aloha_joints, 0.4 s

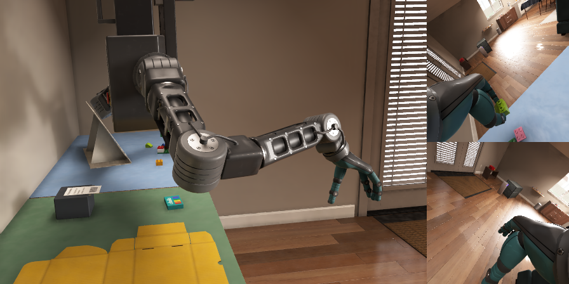R joints 0 65 -6 114 48 -61 28, 506 -407 927, 0 0 -100, 100 0 0, 96, tips 15 -12 123, 21 106 124, 4 106 125, -13 107 122. L joints -46 44 69 90 93 -84 -62, 222 697 951, 1 -2 -100, -94 34 -2, 14, tips 15 -27 124, 15 -69 125, 7 -45 63, -11 -43 56. Torso joints 455. Base. Camera -94 -1312 1334, 24 94 -23, 97 -25 -3
[-0.808, 0.759, 1.210, 1.579, 1.629, -1.460, -1.078, 0.15, 0.015, -0.027, 0.124, 0.015, -0.069, 0.125, 0.007, -0.045, 0.063, -0.011, -0.043, 0.056, -0.006, 1.130, -0.106, 1.989, 0.837, -1.066, 0.485, 1.00, 0.015, -0.012, 0.123, 0.021, 0.106, 0.124, 0.004, 0.106, 0.125, -0.013, 0.107, 0.122, 0.455, 0.000, 0.000, 0.000]

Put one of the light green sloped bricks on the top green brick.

[-0.835, 0.676, 1.296, 1.695, 1.345, -1.254, -0.483, 0.00, 0.016, -0.041, 0.120, 0.017, -0.054, 0.121, 0.007, -0.045, 0.063, -0.011, -0.043, 0.055, -0.006, 1.130, -0.107, 1.989, 0.837, -1.066, 0.485, 1.00, 0.015, -0.012, 0.123, 0.021, 0.106, 0.124, 0.004, 0.106, 0.125, -0.013, 0.107, 0.122, 0.455, 0.000, 0.000, 0.000]
